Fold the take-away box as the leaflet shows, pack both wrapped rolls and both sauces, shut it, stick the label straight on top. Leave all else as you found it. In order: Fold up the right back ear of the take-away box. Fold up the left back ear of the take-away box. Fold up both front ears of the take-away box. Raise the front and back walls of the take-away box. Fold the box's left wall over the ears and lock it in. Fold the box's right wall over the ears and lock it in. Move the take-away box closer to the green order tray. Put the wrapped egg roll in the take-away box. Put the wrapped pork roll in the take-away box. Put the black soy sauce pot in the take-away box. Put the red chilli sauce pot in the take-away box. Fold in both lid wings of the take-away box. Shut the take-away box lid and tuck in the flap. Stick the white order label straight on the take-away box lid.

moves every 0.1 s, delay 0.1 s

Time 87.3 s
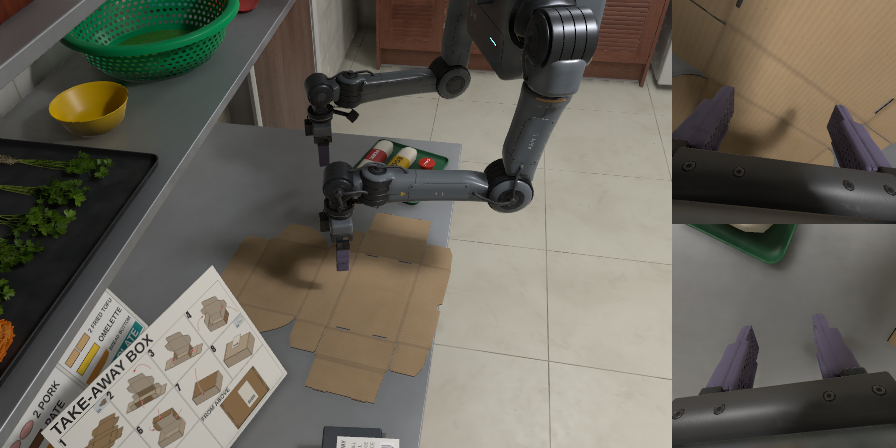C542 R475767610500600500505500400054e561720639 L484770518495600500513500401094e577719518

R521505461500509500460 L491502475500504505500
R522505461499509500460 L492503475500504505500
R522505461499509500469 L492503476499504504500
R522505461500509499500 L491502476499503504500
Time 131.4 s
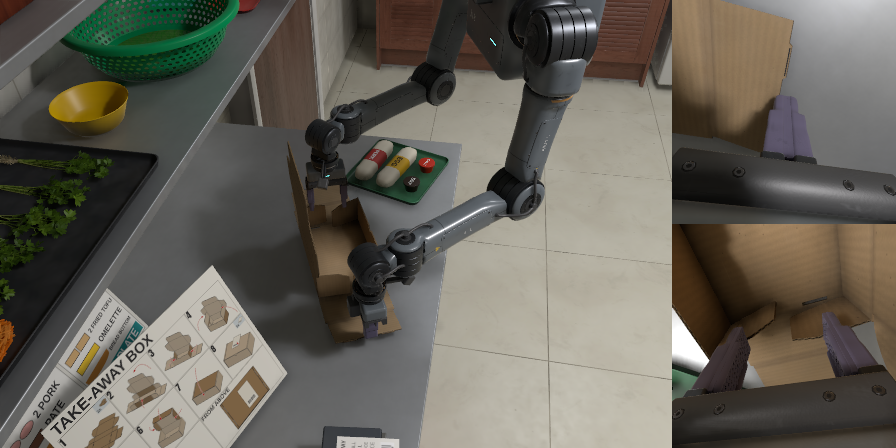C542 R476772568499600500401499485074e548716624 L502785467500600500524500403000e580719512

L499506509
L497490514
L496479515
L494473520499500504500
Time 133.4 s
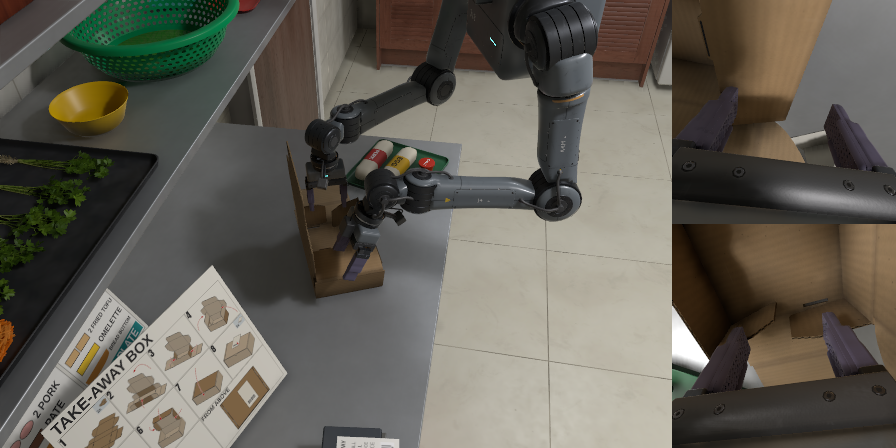C542 R476772568499600500401499485073e548716624 L487764507458590489524500403087e600719509

L496518508500500502480
L497519507
L500519507500500500464
L500518504
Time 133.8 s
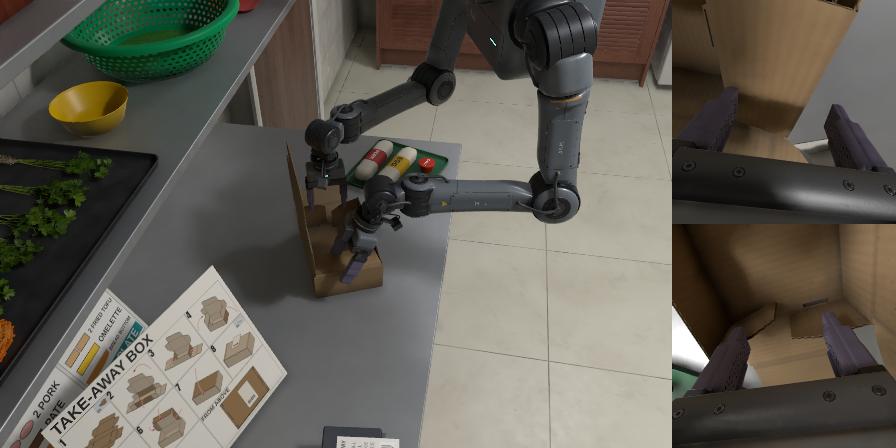C542 R476772568499600500401499485073e548716624 L485772511456589489524500403081e599719510

L501519502499500500470
L502520500
L502519498
L502511499
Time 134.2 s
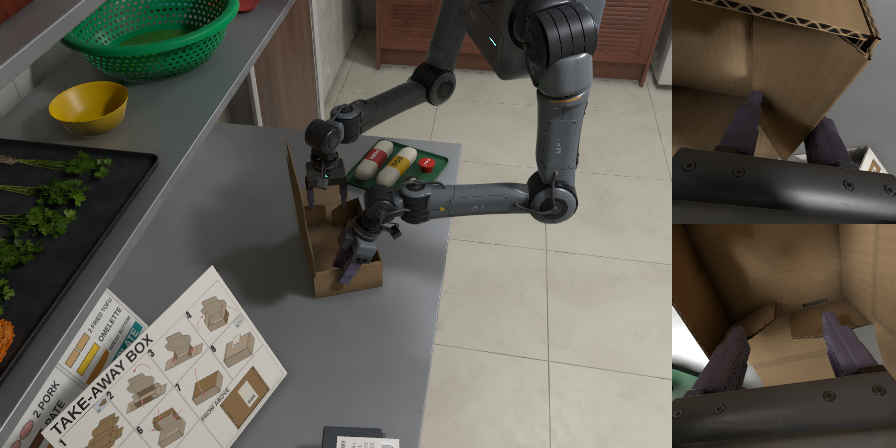C542 R476772568499600500401499485073e548716624 L485780511456589489524500403044e598719510

hold
hold
hold
L502507499500500500496
L502513498500500500482
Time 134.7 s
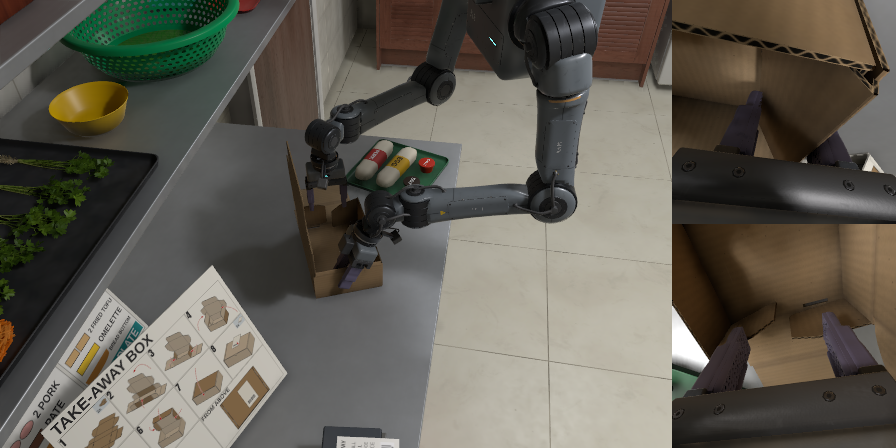C542 R476772568499600500401499485073e548716624 L485782511456589489524500403044e599719510

L502511496498500499500
L502505494496500498460
L502503493
L502503497
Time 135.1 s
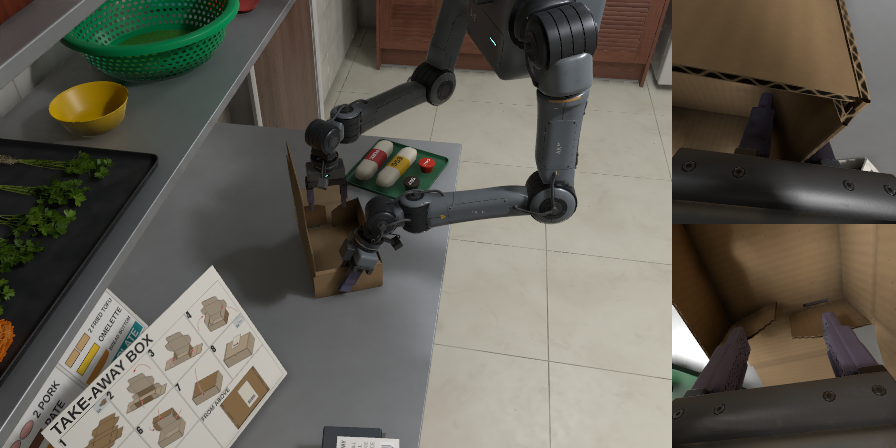C542 R476772567499600500401499485074e548716624 L486785508457589487523498403015e598719510

L502502496
L502502496496498499500
L501501496493498498500
L502501496491499498500
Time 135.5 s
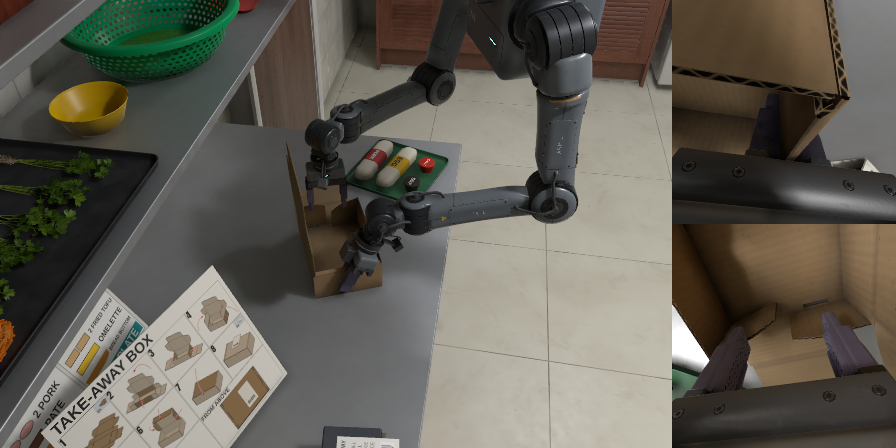C542 R476772568499600500401499485073e548716624 L486785508457589487523497403013e598719508

L501501497495498499500
L501501497499498500500
L501500498502498501500
L501500497503498501500
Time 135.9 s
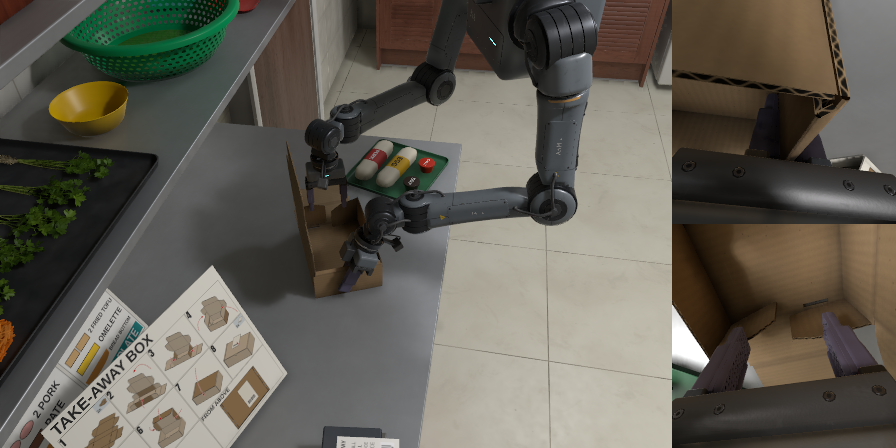C542 R476772568499600500401499485073e548716624 L486785508457589488523498403013e599719510

hold
L500498496500499501500
hold
hold
L500503496498499500508
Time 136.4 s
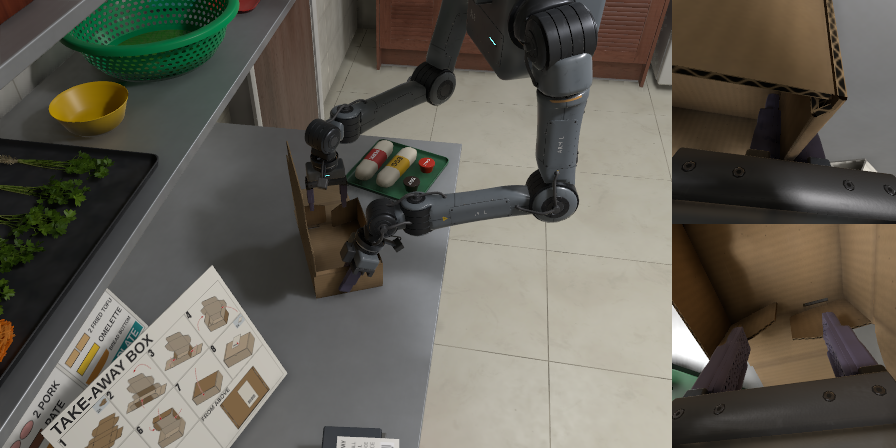C542 R476772568499600500401499485073e548716623 L486785508457589489523499403012e599719510

L500506496496498500500
L501509496
L501511496496498500500
L501513496497498500508
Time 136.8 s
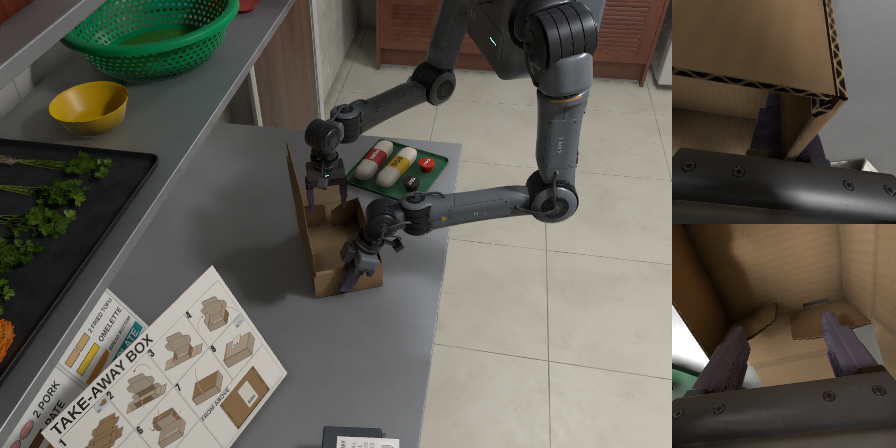C542 R476772568499600500401499485073e548715624 L486786508456589488523498403014e599719509

L502515497498499499500
L502516497498499499508
L501516497
L501515497499499501508
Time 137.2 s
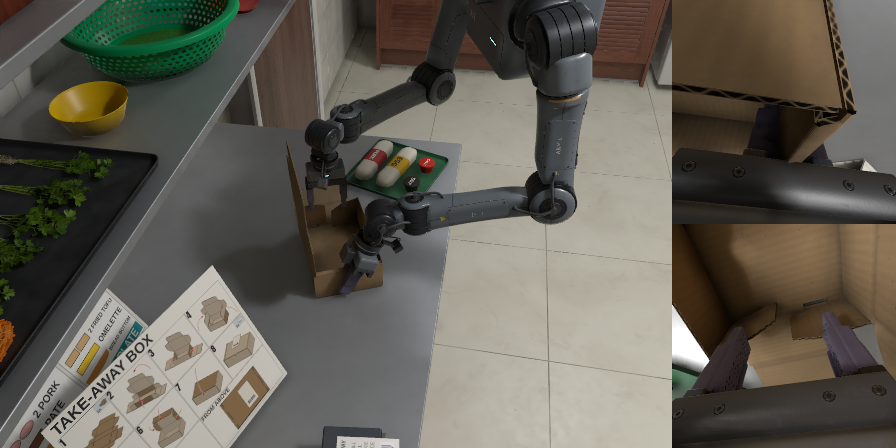C542 R476772568499600500401499485073e548716624 L486787508458590486524496403015e598719509

hold
hold
R503502503500499499500 L501511498501500502500
R503496504500497500460 L501508498503500502500
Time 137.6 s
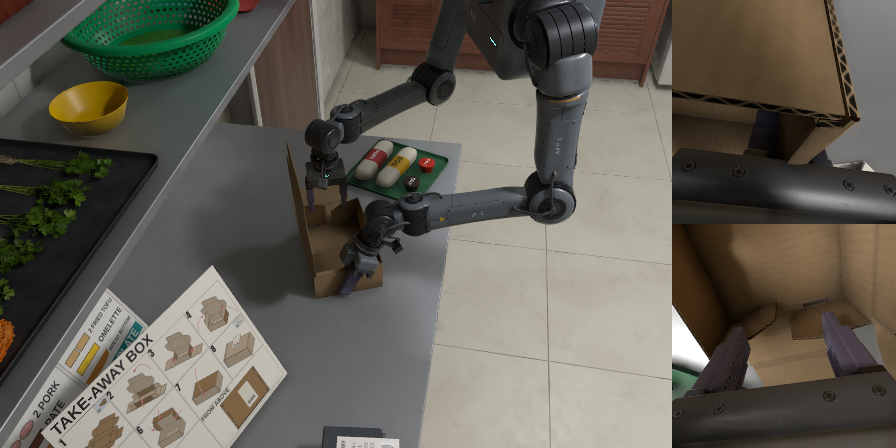C542 R476772568500600500401500485073e548716624 L486787508458590487524497403015e598719510

R502490508501492501460 L501505498
R499486510501486501460 L500504497500500502500
R496492513501479502460 L500503498
R495499516502473503460
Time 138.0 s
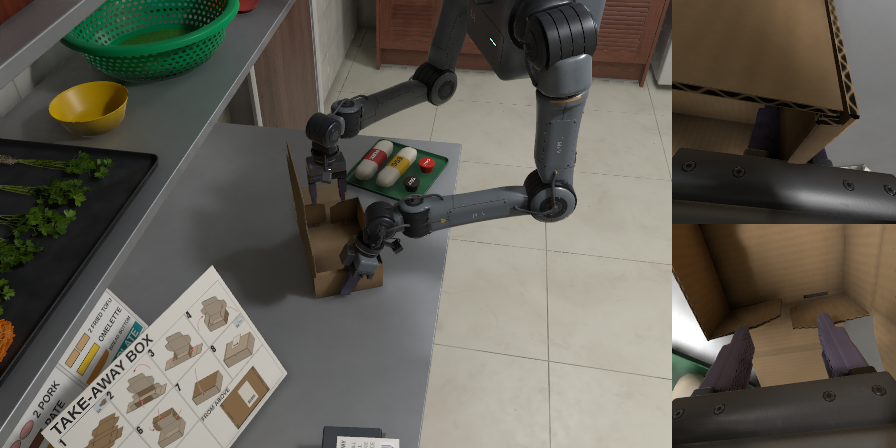C542 R476767572498600501405499469050e549717626 L486787508458590490524500403015e598719511

R495502519502470503460 L501504499
R495502519502468503466 L501504499499500502508
R496503519502468503500
R496503519502468503500
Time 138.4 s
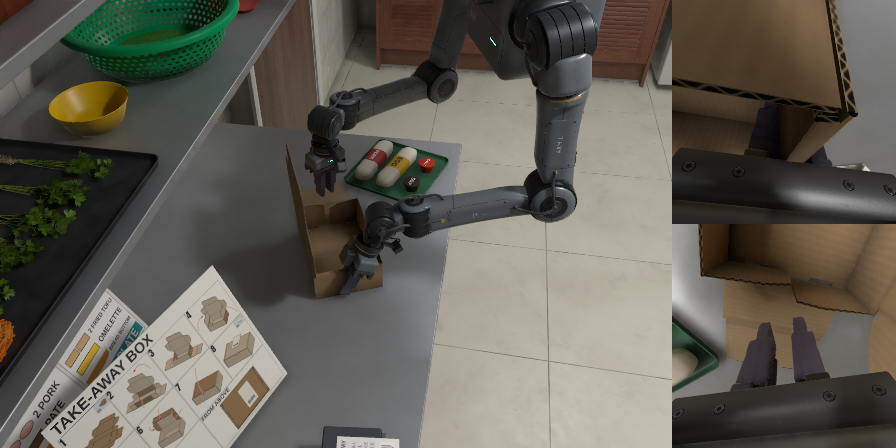C542 R474768580492600502430496429006e551718631 L486787508457590489524500403014e598719511

R495503519502467503500e499501508
R495503518502467503500
R495503518502468503500
R496504518502469503500
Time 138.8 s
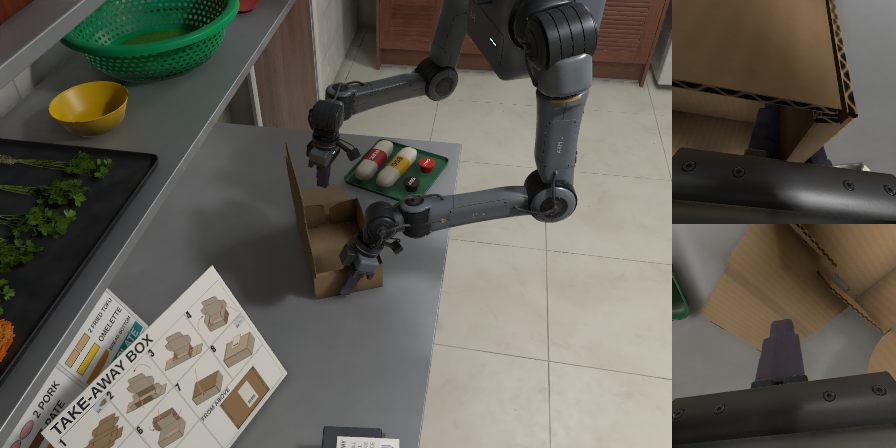C542 R472769588487599500473496404000e551718636 L486787507457590489524500403014e598719511

R495504519502471502500
R495506521502474501500
R494510524502480498500
R493515528502487495500
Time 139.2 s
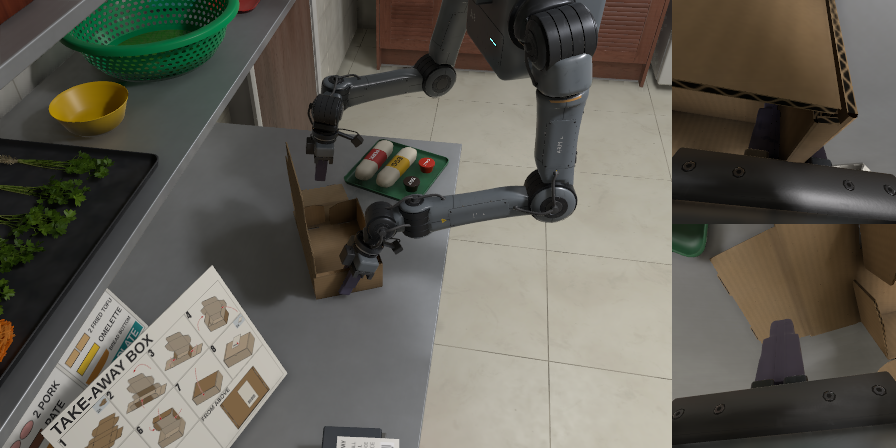C542 R470771597485599497516499401000e549718640 L486787507457590489524500403014e598719511

R491520531502494493500
R491522532503498491500
R494517526503500492500
R497511516502500495500
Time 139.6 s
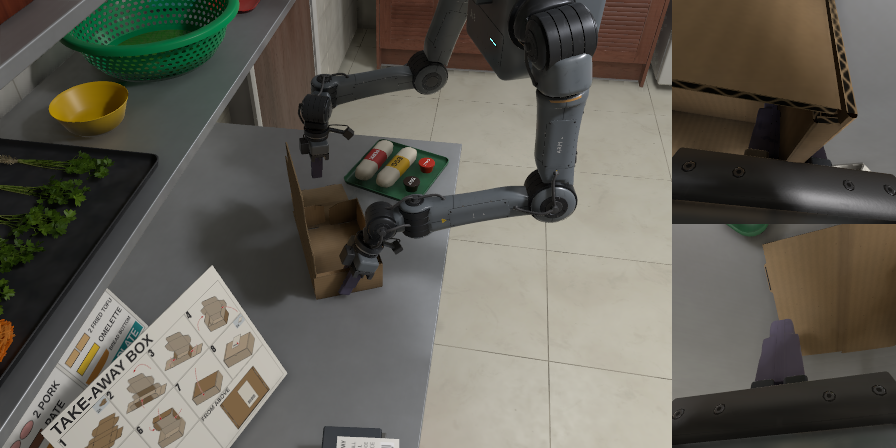C542 R466779611497600499524500403000e543716641 L486787507457590489524500403014e598719511

R499506508
hold
hold
R500516498500501500500
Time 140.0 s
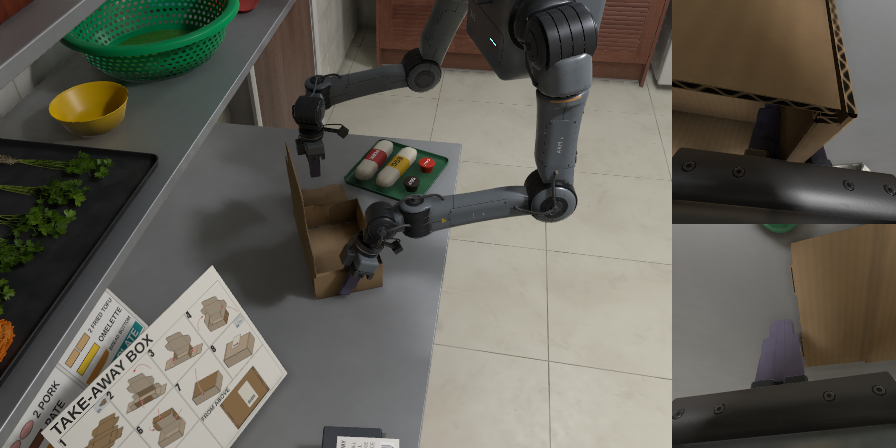C542 R466781614500600500525500403000e541715642 L486787507457590489524500403014e598719511

R499531498
R500523499500501500500
R502508496
R503502494
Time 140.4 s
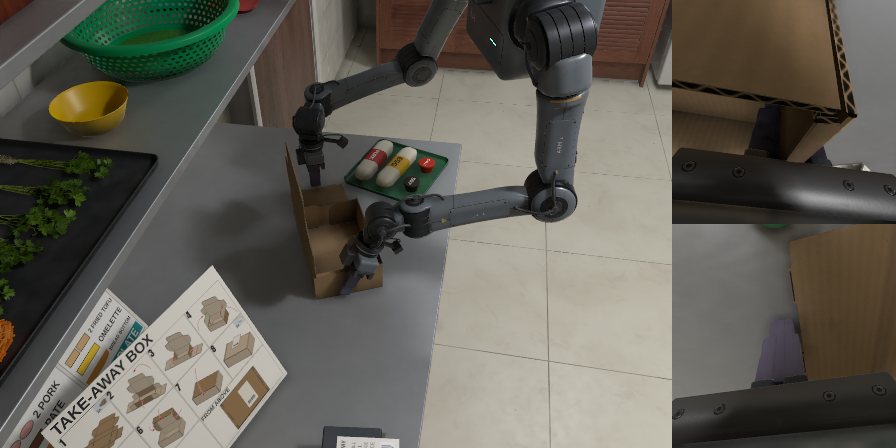C542 R465790613500600500523500403000e539714647 L486787507457590489524500403014e598719511

R503500494
R502497496
R502493497e499500497
R502490496
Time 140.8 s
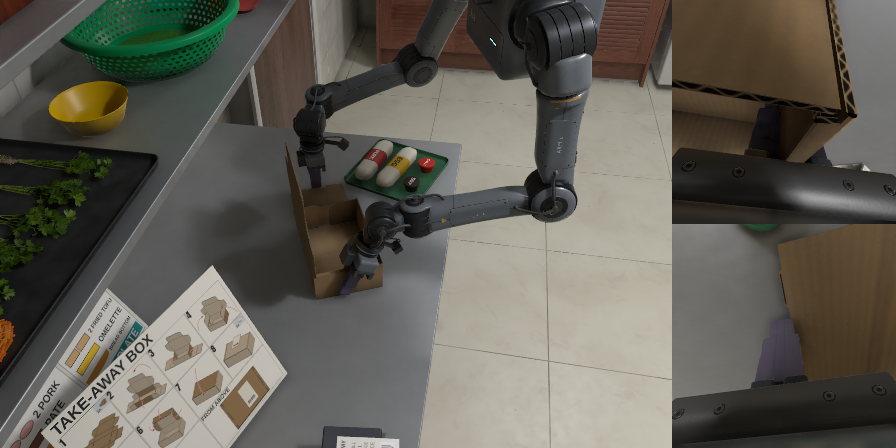C542 R466789612500600500523500403000e539714646 L486787507457590489524500403014e598719511

R501489495
R502487494
R503485492
R504483488
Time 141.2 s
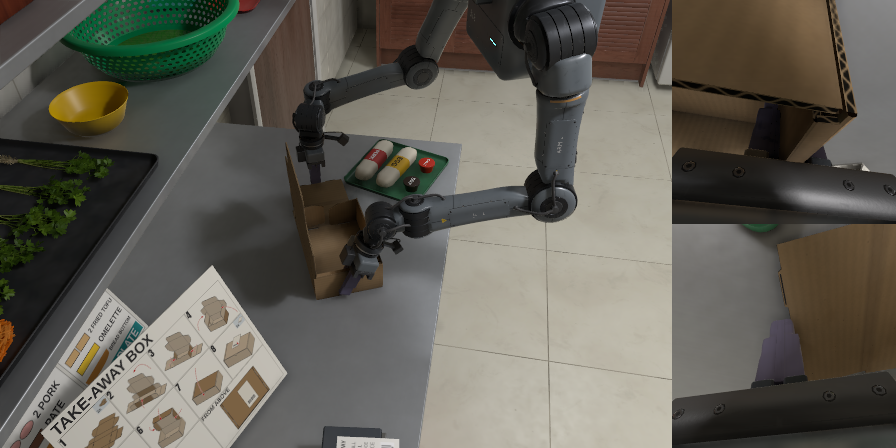C542 R466783610500600501523501403000e540715642 L486787507457590489525500403014e598719511

R505483485
R506484483
R506488485
R501503501
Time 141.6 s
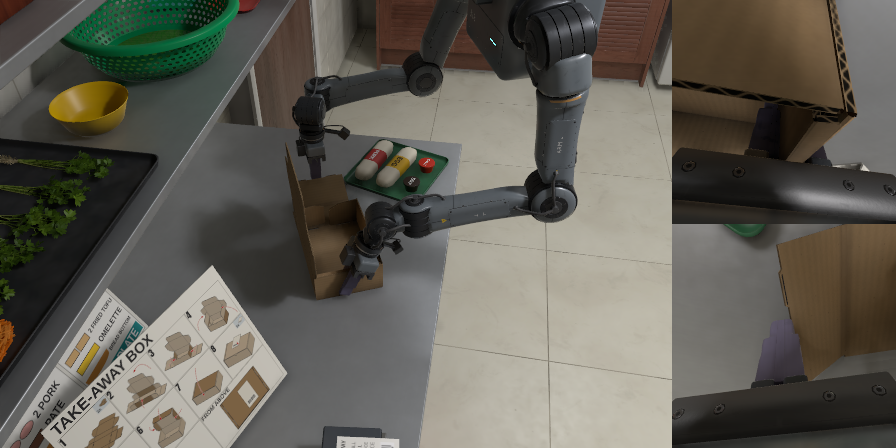C542 R467776605500600501523501403000e542716632 L486787507457590489525500403014e598719511

R496519518
R495530522
R496533516
R500522505
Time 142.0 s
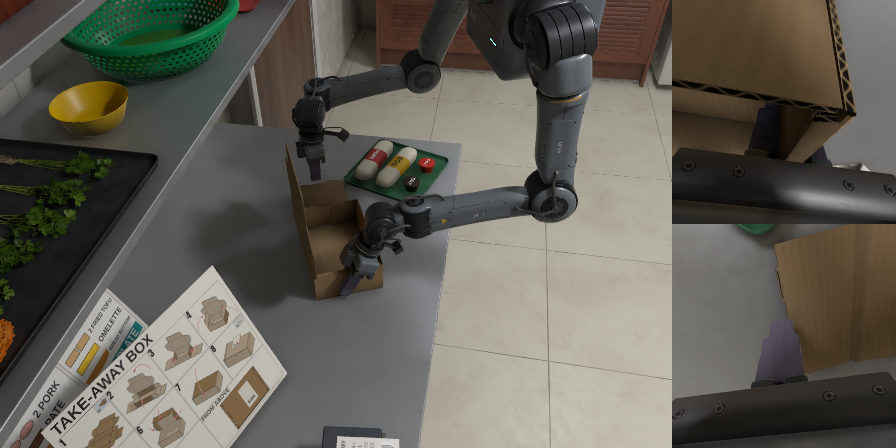C542 R466785611500600500523500403000e539714645 L486787507457590489524500403014e598719511

R504506493
R504490486
R504479486
R505472480498500504500
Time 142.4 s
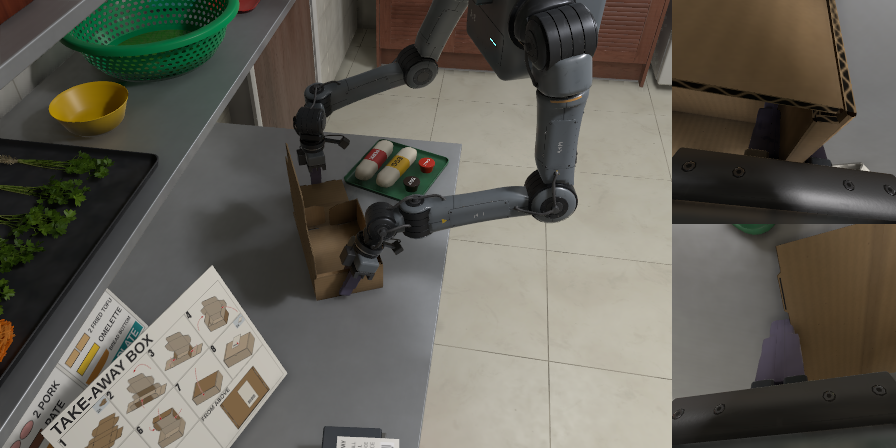C542 R466785609500600501523501403000e540715642 L486787507457590489525500403014e598719511

R505470476497500507500
R505470473497500509500
R503470473497501511520
R502472475497500511500
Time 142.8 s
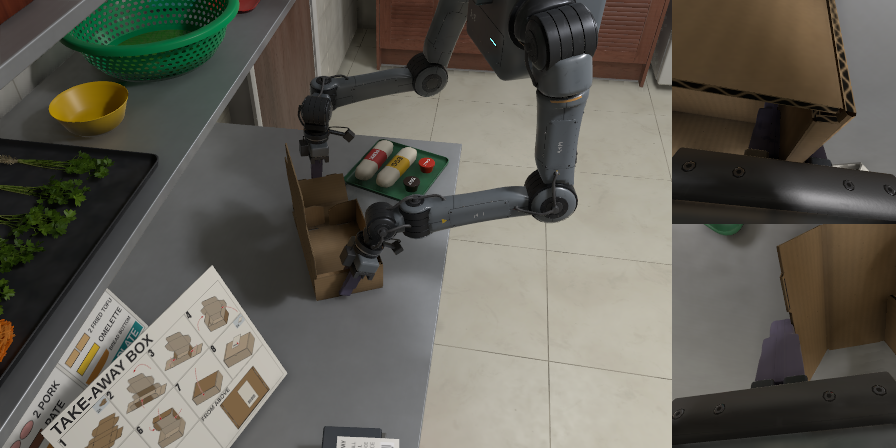C542 R467772599489599498523501403000e547717637 L486787507457590489525500403014e598719511

R501475477496500511540
R502479477496500510500
R503483476497500509540
R503489474498500508540
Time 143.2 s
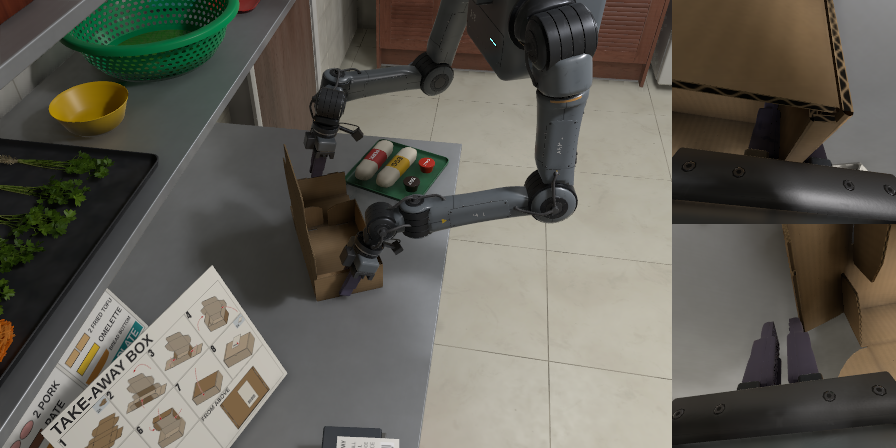C542 R468762588473596494523500403027e548717643 L486787507458590488525500403014e598719511

R503495475498500507540
R504500476498500506529e477490518
R504504477498500505525e476489514
R504508479498500504500e476489511
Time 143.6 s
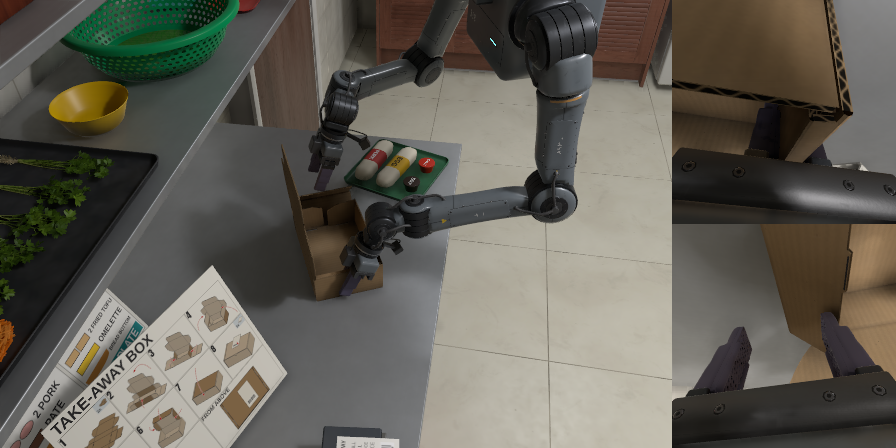C542 R469760577463593492523501403084e539714651 L486787507458590488525500403014e598719511

R504510481498500504500
R503511484499500503500
R502513487499500503500
R501516489
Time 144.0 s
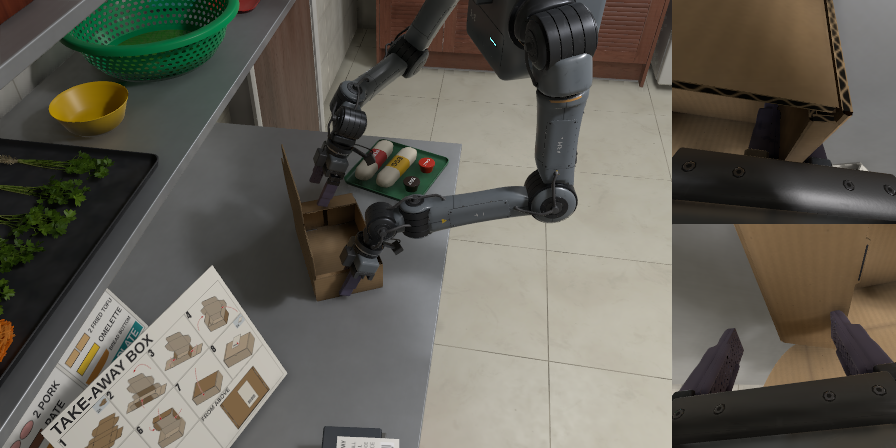C542 R471764568458590490523500403088e530709653 L486787507457590488525500403014e598719511

R500519493500500502480
R501518493
R501518495500500501464
R502518497
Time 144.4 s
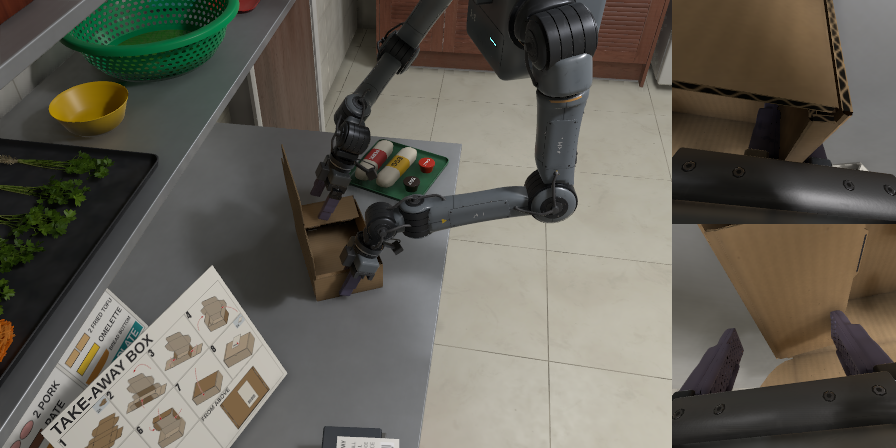C542 R471772564456589489523500403080e525707652 L486787507457590488525500403014e598719511

R501520501501501500471
R500522504
R501524503500500499500
R500525506500499499497
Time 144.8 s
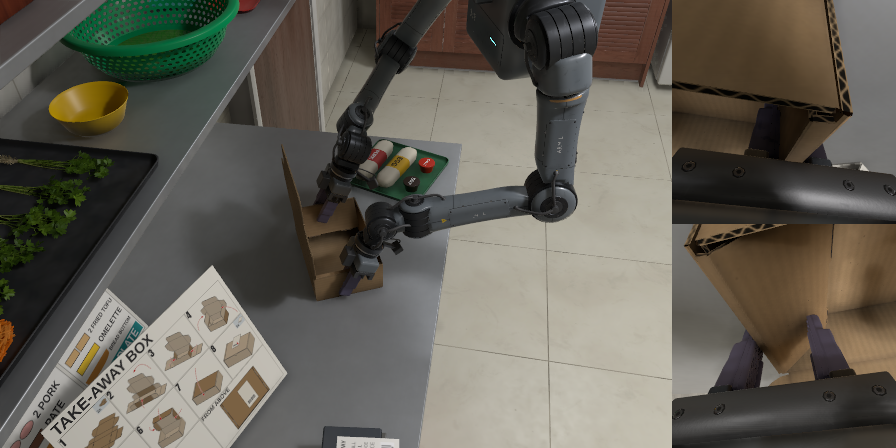C542 R471775563455589490522501403045e525706651 L486787507457590488525500403014e598719511

R501500501500500500500 L501501501500500500500
hold
hold
hold
